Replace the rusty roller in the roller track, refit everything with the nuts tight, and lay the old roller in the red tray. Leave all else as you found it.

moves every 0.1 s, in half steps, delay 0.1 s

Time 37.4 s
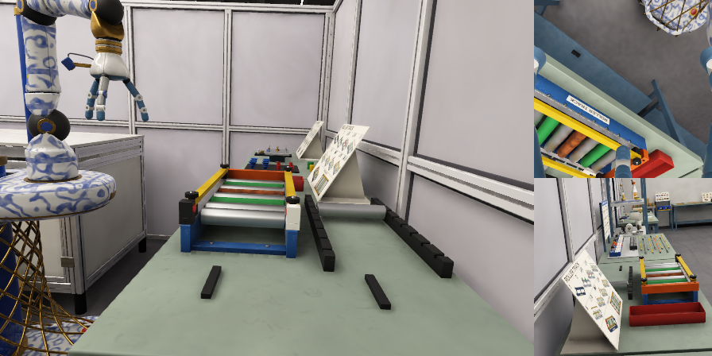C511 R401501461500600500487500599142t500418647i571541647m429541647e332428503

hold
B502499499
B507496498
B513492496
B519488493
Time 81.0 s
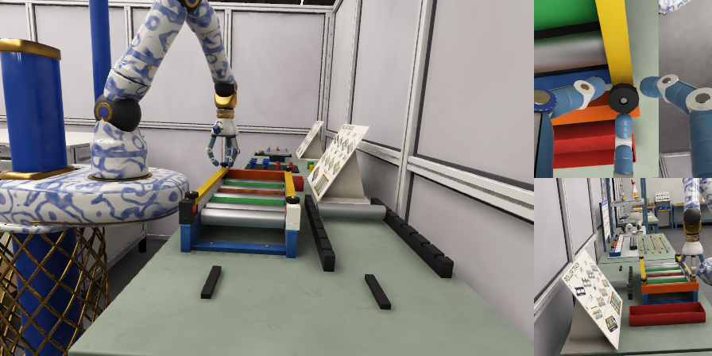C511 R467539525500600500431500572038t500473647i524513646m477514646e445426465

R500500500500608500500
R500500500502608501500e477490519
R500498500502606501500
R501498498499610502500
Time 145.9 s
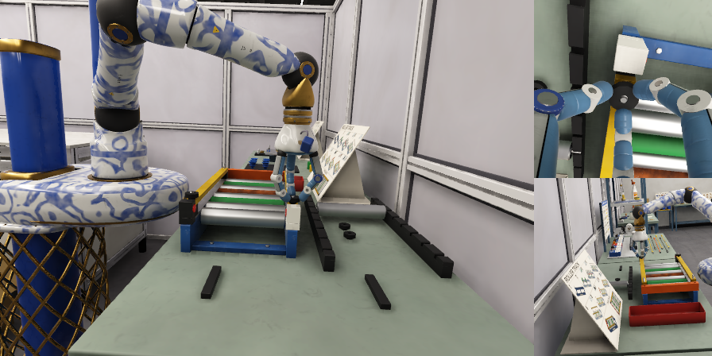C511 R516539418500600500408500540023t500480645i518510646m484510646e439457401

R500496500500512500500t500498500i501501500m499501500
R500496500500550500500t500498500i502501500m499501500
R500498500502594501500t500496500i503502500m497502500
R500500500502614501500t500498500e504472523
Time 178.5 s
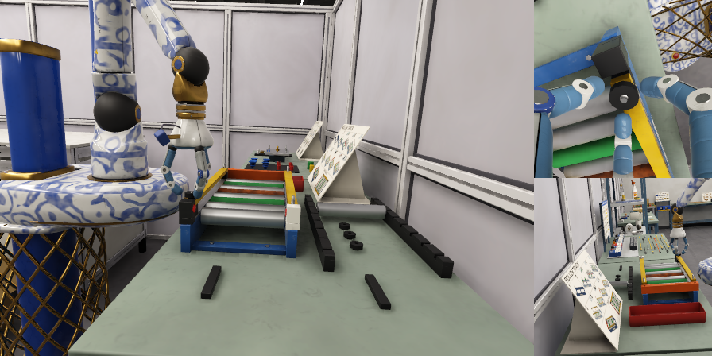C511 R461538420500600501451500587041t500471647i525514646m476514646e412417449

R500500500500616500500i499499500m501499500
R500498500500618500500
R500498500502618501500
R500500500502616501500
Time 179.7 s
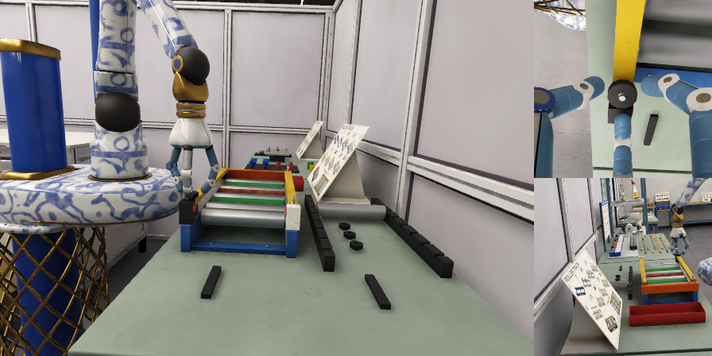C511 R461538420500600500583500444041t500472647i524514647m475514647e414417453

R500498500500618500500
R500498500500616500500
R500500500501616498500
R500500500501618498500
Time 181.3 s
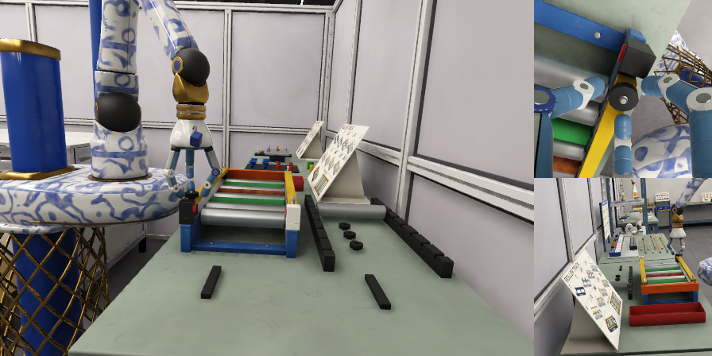C511 R461538420500600500402500522040t500472647i524514647m475514647e416417454

Rt500505500i495498500m505498500
R500500500500498500500t500505500i496497500m505497500
R501500498500498500500t500503499i496498499m504497499
R500500500500490500500t500508497i490494495m510494495
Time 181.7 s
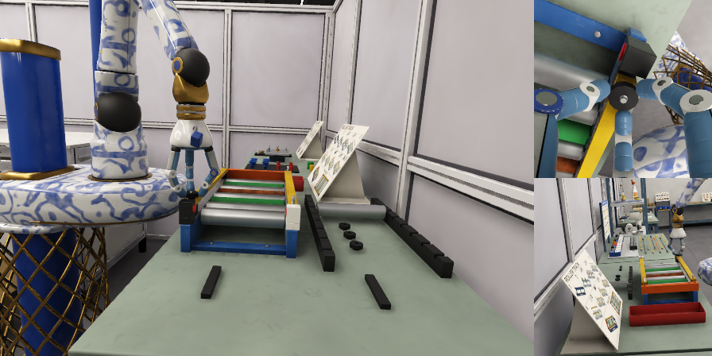C511 R461538420500600500402500520028t500479647i519511647m481511647e416417454

R500500500500448500500t500513494i484490491m516490491
R500498500500406500500i484490491m516491491
R500498500500388500500t500513494i483490491m517491491
R500500500500384500500t500514493i482489490m519490489
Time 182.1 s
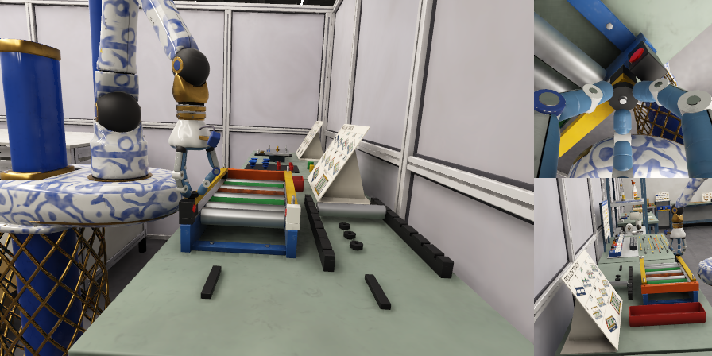C511 R461538420500600500404500472022t500481646i516510645m483509646e416417454

R500500500500382500500
R500500500500382500500i483490491
R500500500500384500500
R498500499500382500500t500509496i489493494m514494493
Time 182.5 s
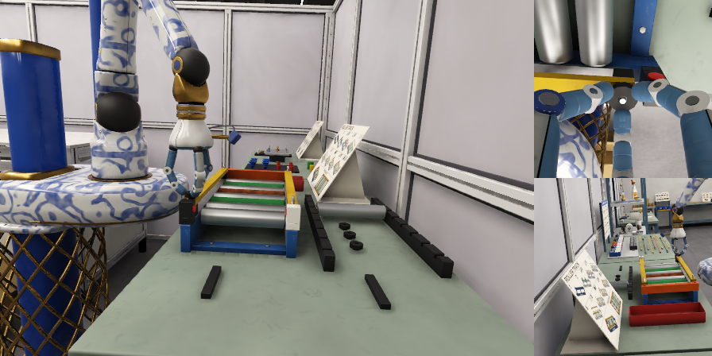C511 R461538421500600500461500408022t500481645i516509645m483509645e415417453

R498500499498382499500t500505498i494496497m509497497e494500493
R500500500498384499500t500503499i497498498m506499498
R500500500500384500500
R501500498499382502500
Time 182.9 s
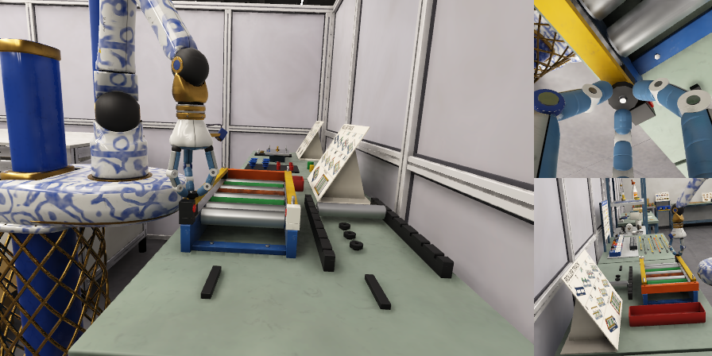C511 R461538421501600500548500412024t500480646i517510646m483510646e414417453

R501500498499384502500t500505498i493497497m507496497
R501500498500382500500t500507498i492496497m508496497
R501500498500384500500t500508497i491496496m509495496
R501500498500384500500i490495496m510495496
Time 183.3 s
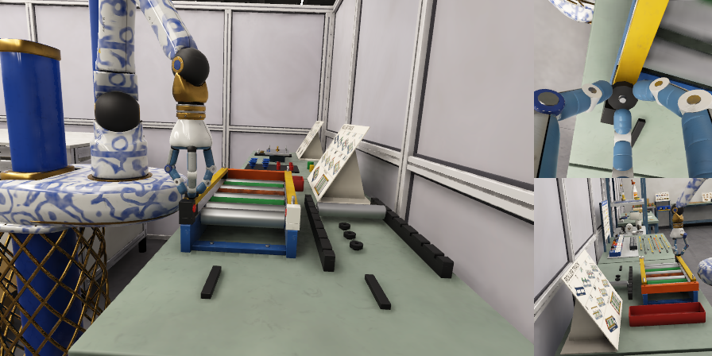C511 R461538421500600500598500482023t500480646i517510646m483510646e414417452

R503500499500384500500t500509496i488494495m511494495
R501500498500384500500e493502491
R500502500500382500500t500510495i487494494m512494494
R503502499498384499500
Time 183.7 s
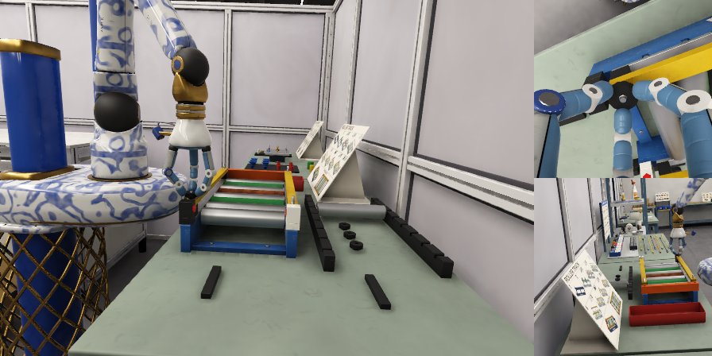C511 R461538420500600501575500566022t500481646i517509646m483510646e413417451

R502502501498384499500
R502502501500384500500
R502502501500382500500
R502502501500382500500e493502486
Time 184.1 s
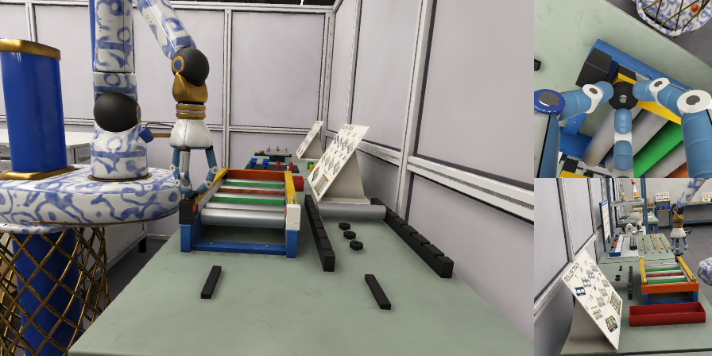C511 R461538420500600500496500600022t500481645i517509646m483510646e412417450

R502502501498384499500
R502502501498390499500
R502502501500434500500
R500502500500478500500
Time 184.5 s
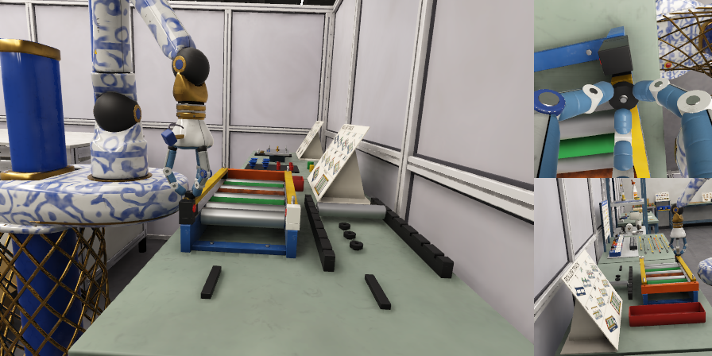C511 R461538420500600500425500566022t500481645i517510646m483510646e411417448

hold
hold
R502500501t500507497i491495495m510495495
R502498501t500502499i497498499m504498499
R500496500500504500500t500499500i501500500m499500500
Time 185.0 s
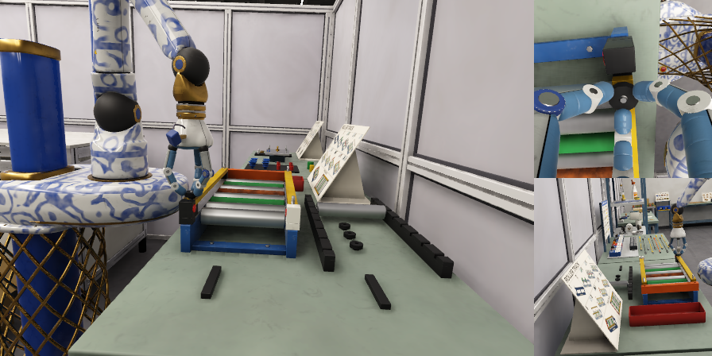C511 R461538420500600500422500562022t500481645i516510646m483510646e411417448

R500496500500512500500t500498500i501501500m499501500
R500496500500552500500t500498500i501501500m498501500
R500498500500594500500t500497500i502502500m498501500
R500500500500612500500t500495500i505503500m495502500
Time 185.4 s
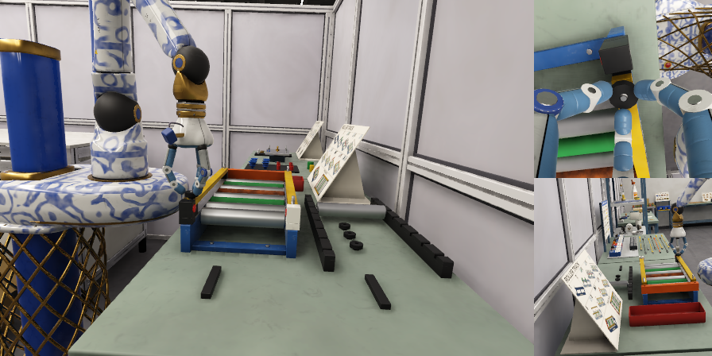C511 R461537420500600500435500576025t500480645i518510646m482511646e411417449

R500500500502616501500t500495501m495503500
R500500500503618499500t500495501i504502500
R500500500500616500500
R499500502500618500500i502501501
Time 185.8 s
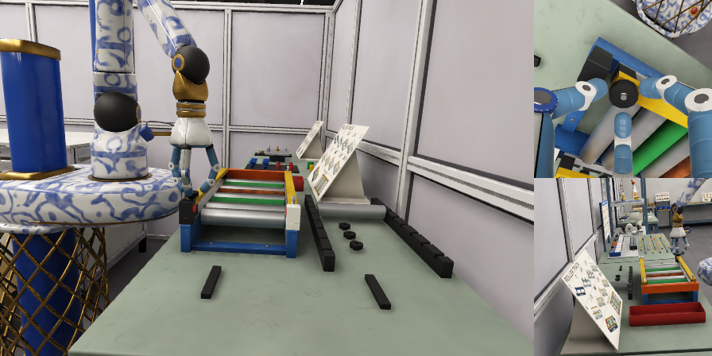C511 R461537420500600501516499599036t500474646i522513646m477513646e412417451

R500500500500616500500
R500500500500618500500
R500500500500616500500
R500500500502616501500
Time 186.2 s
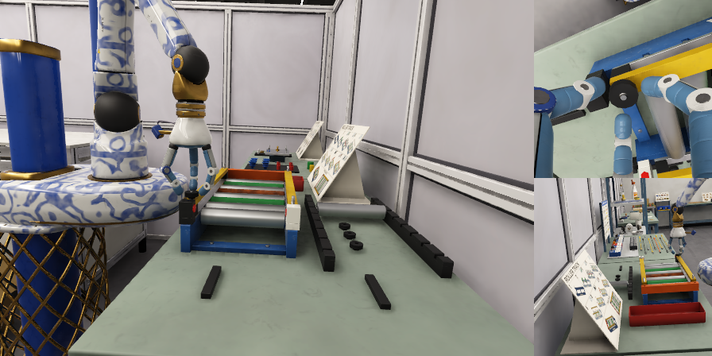C511 R461537420500600500587500549039t500473646i524514647m476514646e413417452

R500500500503616499500
R500500500500618500500
R500500500500616500500
R500500500500616500500e499500497
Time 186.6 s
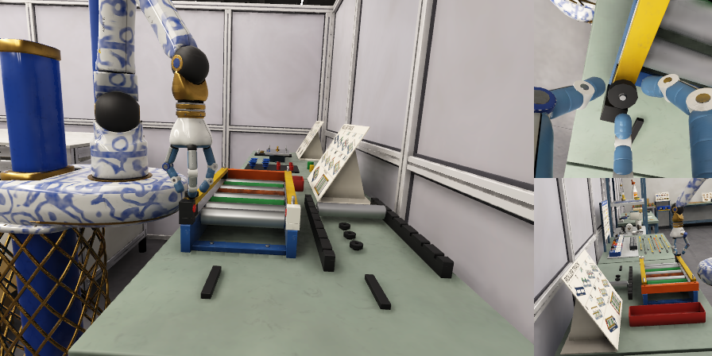C511 R461537421500600500593500463039t500473646i524514647m476514646e414417453

R500500500500616500500
R501498498500616500500
R500498500501618498500
R500500500501616498500
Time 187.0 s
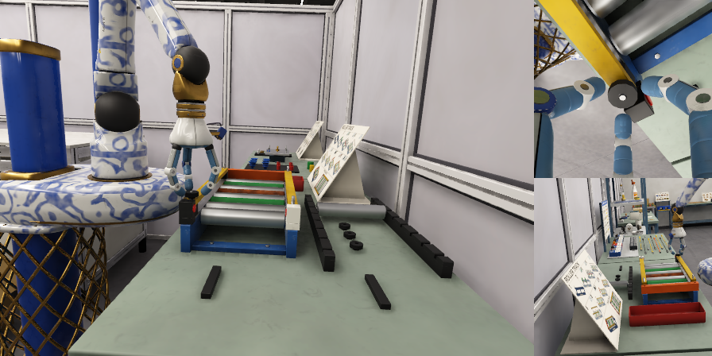C511 R461537420500600500530500404039t500473646i524514647m476514646e414417453

R500500500500616500500
R500500500500618500500
R500500500500618500500
R500502500500616500500
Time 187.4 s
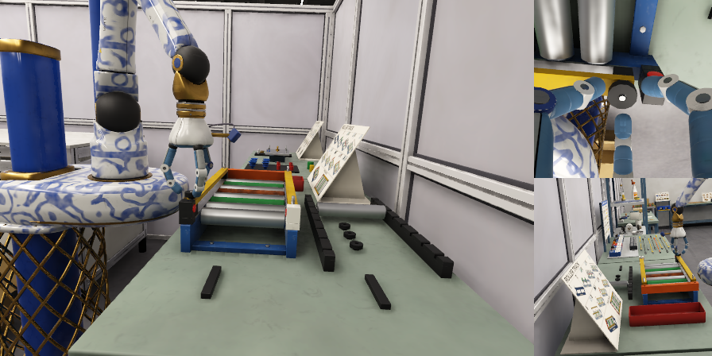C511 R461537420500600500444500417039t500473646i524514647m476514646e415417454

R500504500500618500500
R500504500500614500500
R500504500500606500500
R500502500500568500500
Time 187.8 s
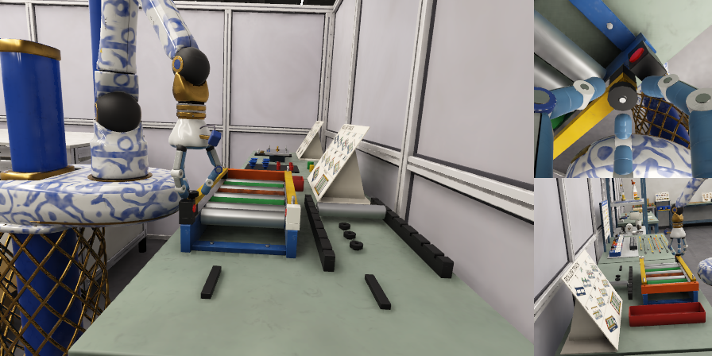C511 R461538420500600500400500491039t500473646i524514647m476514646e416417454

hold
hold
R500500500500500500500
hold
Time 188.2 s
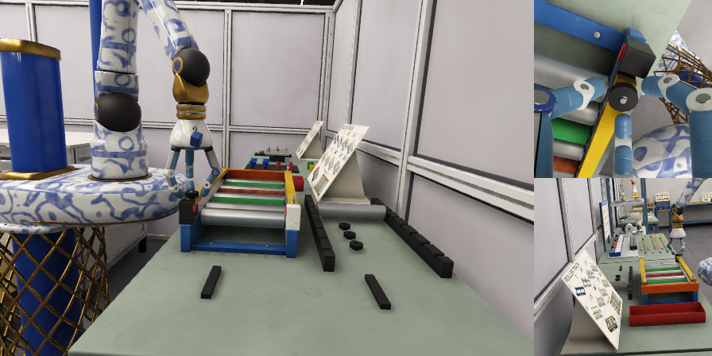C511 R461538420500600500402500522039t500473646i524514647m476514646e416417454

Rt500502501i497498500m502499501
R500500500500498500500t500504501i495497500m503498501
Rm504498500
R500500500500498500500t500506500i495497500m505497500
R500500500500498500500t500503499i497498499m504498499
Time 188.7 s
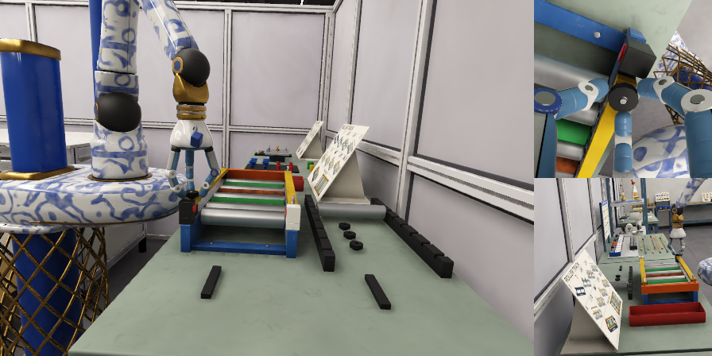C511 R461538420500600500402500521031t500476647i520512647m479512647e416417454

R500498500500498500500t500508497i490494496m510494496
R500498500500488500500t500512494i484491491m516490491
R500500500500448500500t500514494i482490490m518489490
R500498500500406500500t500513494i483489490m518490490
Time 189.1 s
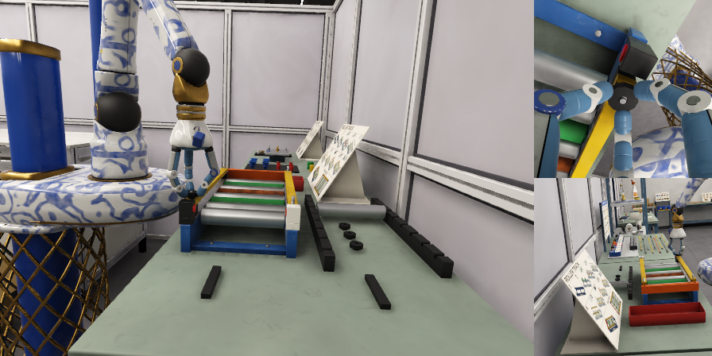C511 R461538420500600500401500511024t500481646i517511646m482510646e416417454

R502498501500388500500t500514494i483488490m519490490e494500493
R500498500500384500500
R500498500500382500500
R500498500500384500500t500514493
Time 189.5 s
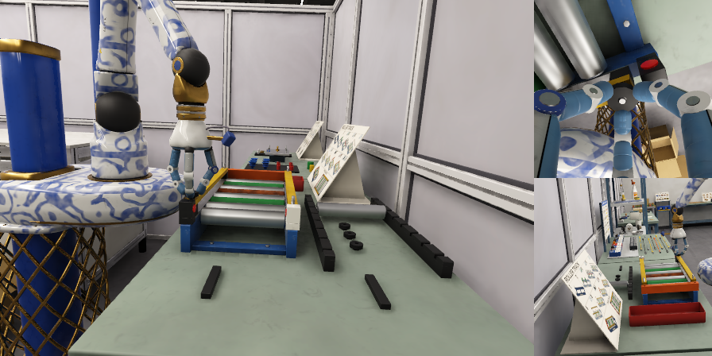C511 R461538420500600500426500432023t500481646i516510646m483510646e415417453

R500498500500384500500
R500498500500384500500t500513494i485489491m517491491
R500498500500382500500
R500498500500384500500
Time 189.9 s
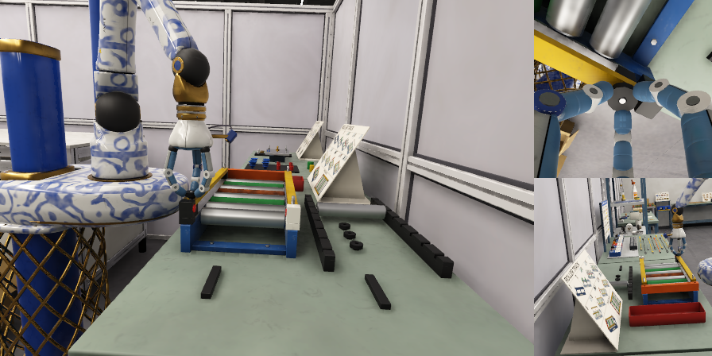C511 R461538420500600500506500400023t500481646i516510646m483510646e415417452

R500498500500384500500
R500500500500382500500e493500491
R500500500500382500500
R501498498500384500500
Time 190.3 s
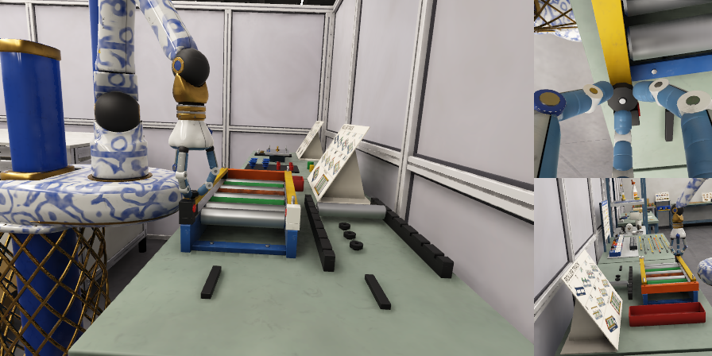C511 R461538421500600500582500442023t500481646i516510646m483510646e414417451

R501498498498384499500
R501500498498384499500i485489491
R501500498500384500500
R501498498500384500500m515491492
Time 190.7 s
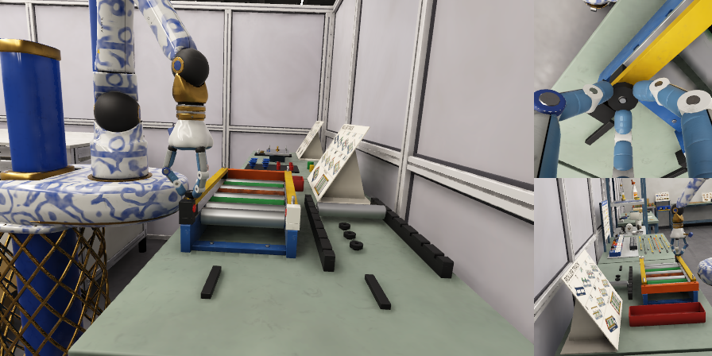C511 R461538421500600500596500527023t500481646i517510646m483510646e413417451

R500498500500382500500t500512494
R500500500498382499500e492502488
R501500498498384499500
R501498498500384500500t500513494i483489491m516490491
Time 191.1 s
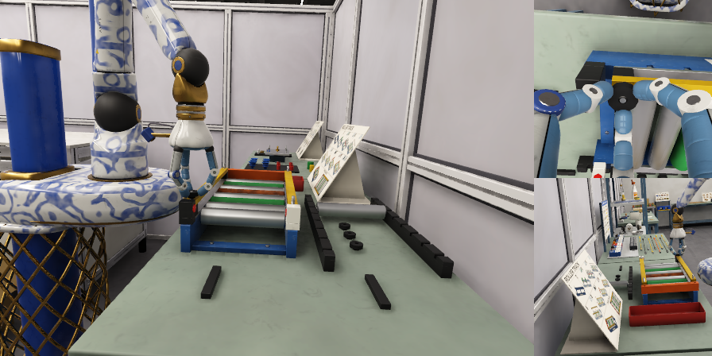C511 R461538421500600500539500592023t500481646i517510646m483510646e412417449

R503498499500384500500t500514493i482488489m517489490
R503500499498382499500
R500500500498382499500i482487489
R500498500500392500500e486504481
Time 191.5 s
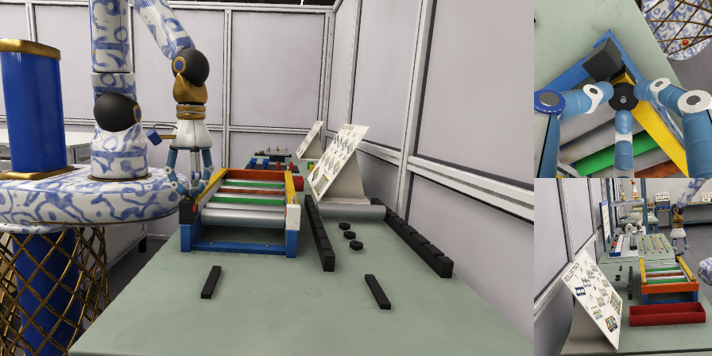C511 R461538421500600500453500588023t500481645i517510646m483510646e411418446

R503498499500432500500
hold
hold
hold
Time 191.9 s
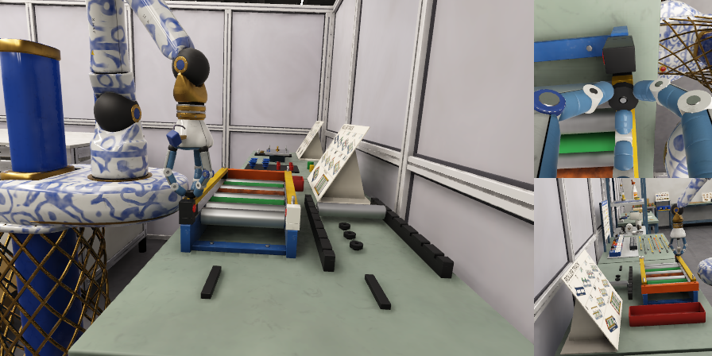C511 R461538421500600500421500562023t500481645i517510646m483510646e409418444

Rt500507497i491493495m509494495
R502496501t500499500i499500500m500499500
R500494500500504500500i501500500m499500500
R500494500500512500500t500498500i501501500m499501500
R500496500500552500500t500498500i501501500m499501500
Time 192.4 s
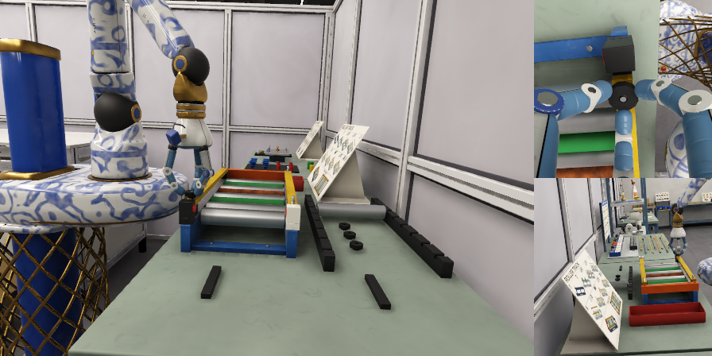C511 R461538421500600500423500563026t500480646i519511646m482511646e408418445

R500498500500594500500t500497500i502501500m498501500
R502500501500614500500t500495500i505502500m495502500
R500500500502618501500t500495501m495502500
R500500500502618501500i504502500
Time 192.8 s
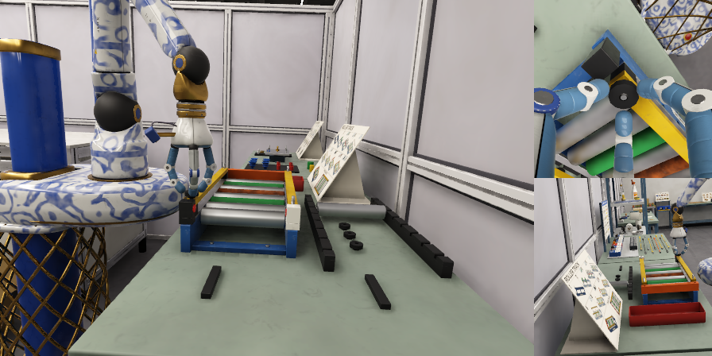C511 R461537421500600500482500598033t500476646i521512646m479513646e411417448

R500500500500618500500t500498501
R500500500500616500500
R500498500500616500500t500499500
R501498498500618500500
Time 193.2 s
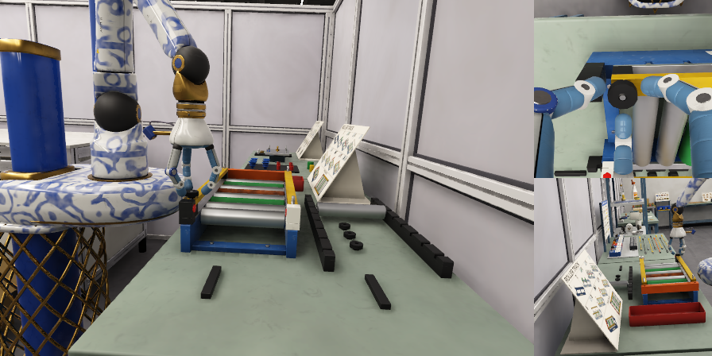C511 R461537421500600500566500575039t500473647i524514646m476514646e412417450

R500500500500616500500
R500500500500616500500
R500500500501616498500
R500500500501616498500
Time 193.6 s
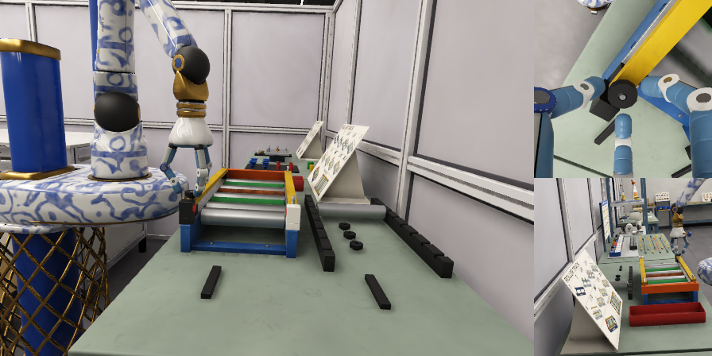C511 R461537420500600500600500496039t500472647i524514646m476514646e413417452

R500500500502616501500
R500500500502618501500
R500500500500618500500
R500500500500618500500e496500499
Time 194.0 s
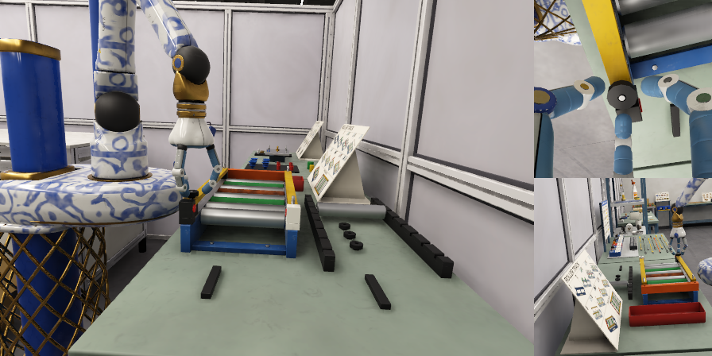C511 R461537420500600500559500419039t500472647i524514646m476514646e414417453

R500500500501616498500
R498500499501616498500
R500498500500616500500
R500498500500616500500
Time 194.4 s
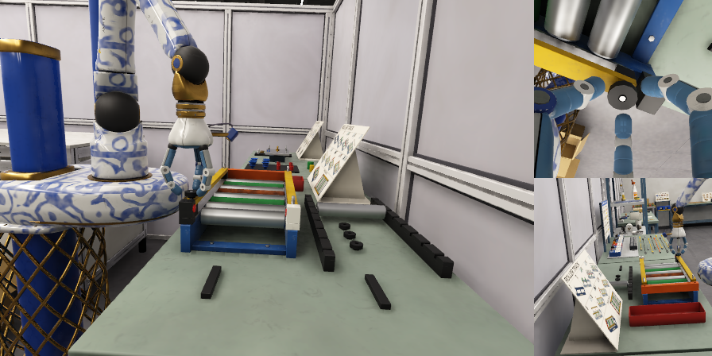C511 R461537421500600500475500403040t500472647i524514646m476514646e414417453

R500500500500618500500
R500502500500616500500
R500504500500618500500
R500504500500616500500
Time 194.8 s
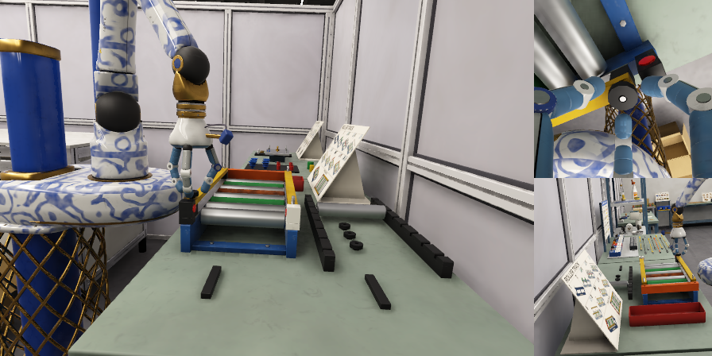C511 R461538420500600500409500459040t500472647i524514646m476514646e415417454

R500504500500610500500
R500502500500568500500
R500500500500522500500
hold
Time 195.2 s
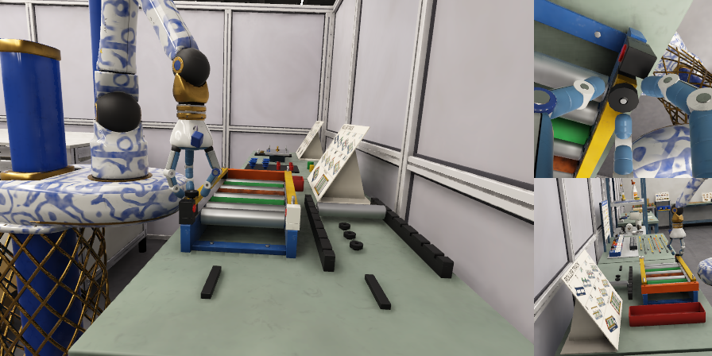C511 R461538420500600500402500521040t500472647i524514646m476514646e415417453

R500500500500500500500
Rt500503500i498499500m502498500
R500500500500498500500t500505500i496498500m504497500
hold
R500500500500498500500t500505500i496498500m504498500
R500500500500498500500t500501500i499499500m501500500
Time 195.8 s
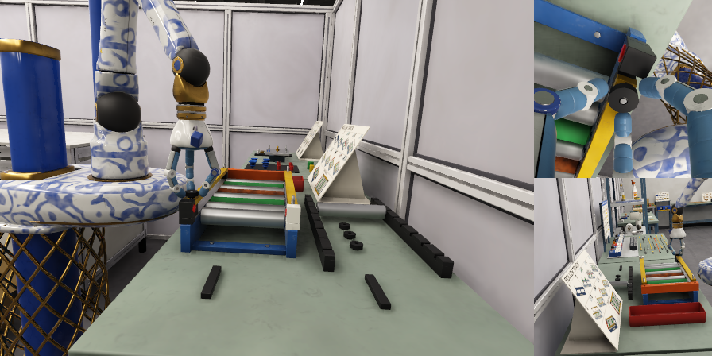C511 R461538420500600500402500521032t500476647i522512646m479512646e416417453

R500500500500498500500t500505498i494496497m506496497
R500498500500490500500t500510496i487493494m513492494
R500498500500448500500i489494495m512493495
R500498500500406500500t500507497i492496497m510495496
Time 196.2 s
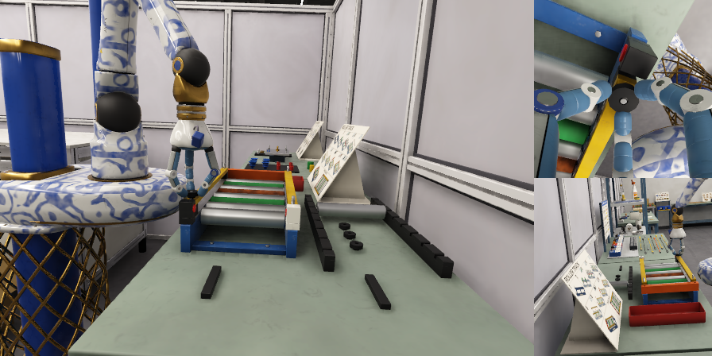C511 R461538420500600500401500517025t500480646i518510645m482510646e416417453

R500498500500386500500t500508497i491494496m512495495
R500498500500382500500t500509496i489492495m514494494e494500493
R498500499500382500500t500511495i487491493m516493492
R498500499500384500500t500512494i486490492m518493491
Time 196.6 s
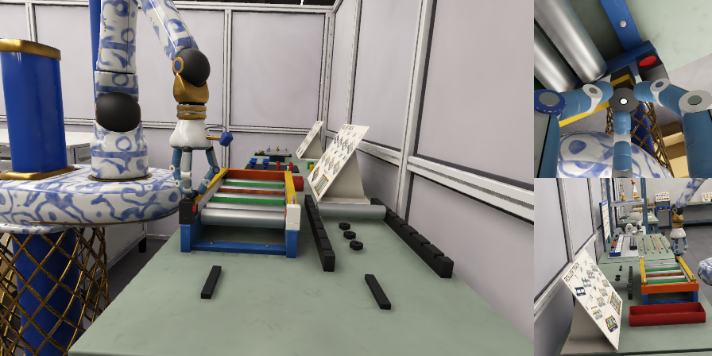C511 R461538421500600500419500441024t500481646i517510645m482509646e415417453

R500498500500384500500t500513494i485490492m518493491
R501498498500382500500i486491492
R501500498500384500500t500512495m517493492
R501500498500382500500
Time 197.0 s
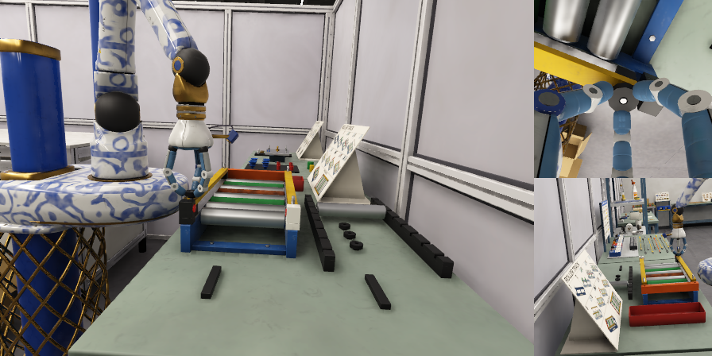C511 R461538421500600500495500400023t500481646i517509645m482509646e414417452

R501498498500382500500
R501498498500384500500t500512495i487492493m516494492e493500491
R503500499500384500500t500511495m515495493
R503500499500382500500i488493494
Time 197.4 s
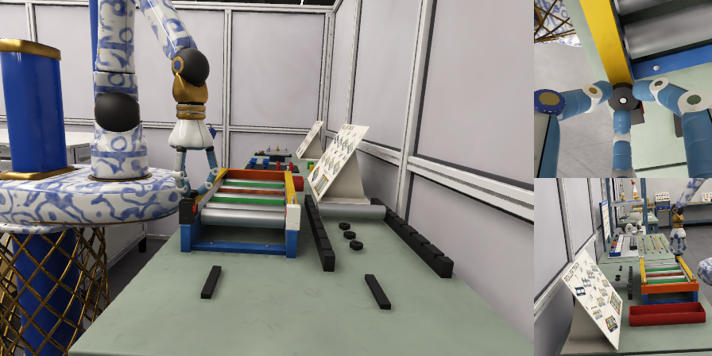C511 R461538421500600500574500433023t500480646i517509645m483509646e414417451

R502498501498384499500t500510495m514496493
R502500501498384499500
R502500501500384500500i488493494
R503498499500382500500t500511495i487492493m515495493
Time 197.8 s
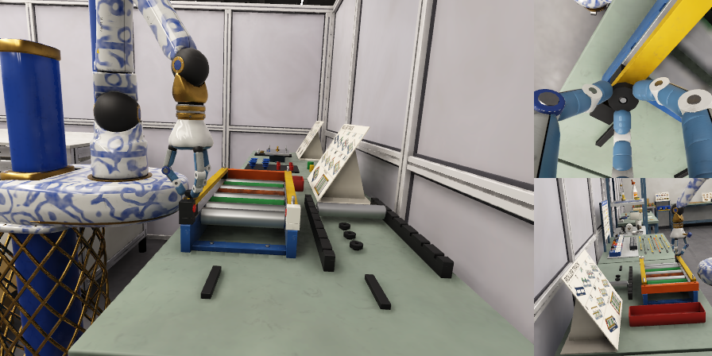C511 R461538420500600500599500516023t500480646i517509645m483509645e413417450

R500500500500384500500t500513494i485491492m517494492e490502487
R500500500500384500500t500514494i483491491m517493491
R502500501500382500500
R502500501498382499500m518492491
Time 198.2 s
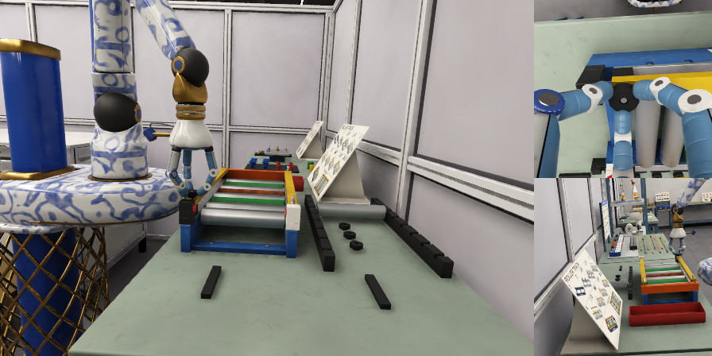C511 R461538420500600501550500587023t500481645i517509645m483510645e411418447

R500500500498384499500t500513494i484490491m517493491
R500500500500384500500e483504478
R500500500500384500500t500511495i485491492m516493492
R500498500500392500500
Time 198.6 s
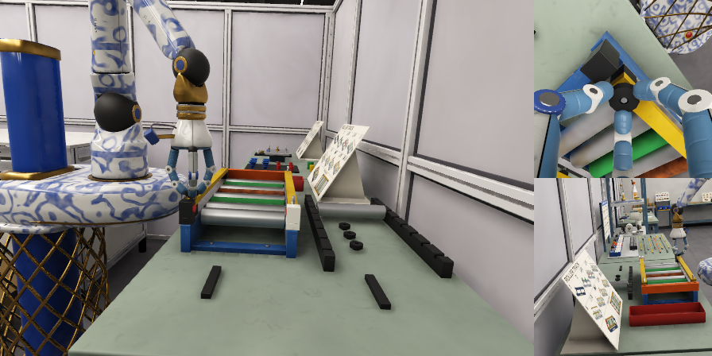C511 R461538420500600500463500593023t500481645i518509645m483510645e409418444

R500498500498432499500i486491492m516494492
R500500500
R500500500500496500500
hold
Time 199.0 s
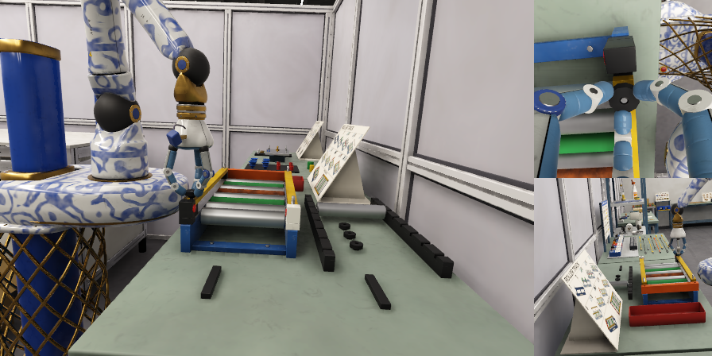C511 R461538420500600500421500562023t500481645i517510645m483510646e406419441

hold
R500498500500502500500t500508497i489493495m512495495
R500496500t500503499i496498499m504498499
R500494500500502500500t500499500i500501500m499500500
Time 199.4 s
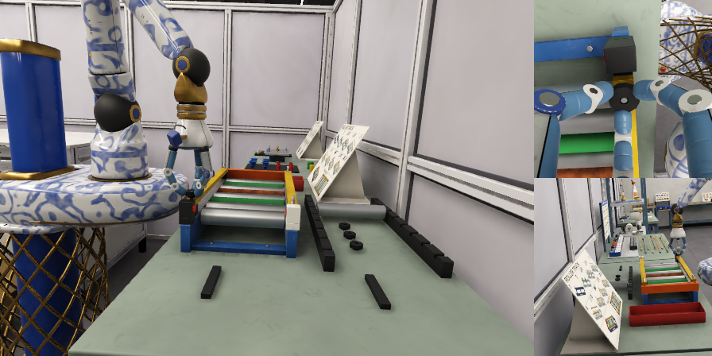C511 R461538420500600500421500562023t500481646i518509645m483510646e406419441

R500494500500510500500i501501500m499501500
R500496500500550500500t500499499i501501499m499501499
R500498500500590500500t500498499i502501499m498501499
R500500500500608500500t500495500i504502500m496502500
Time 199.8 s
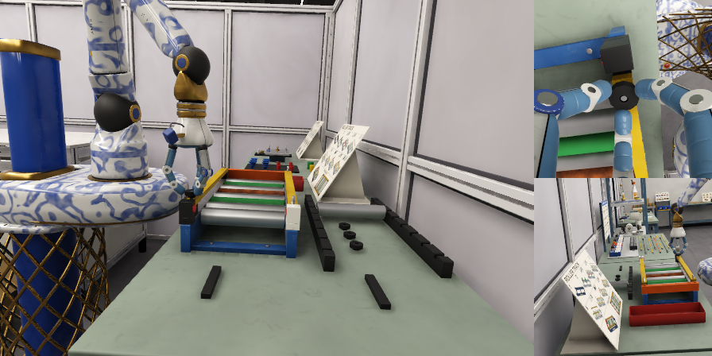C511 R461537420500600500433500574027t500479646i519511646m482511646e407418443

R500500500500610500500t500494501i505503501m495502501
R498498499500610500500i503503501m496502501
R498498499500610500500t500497501i502502501
R500500500501612498500
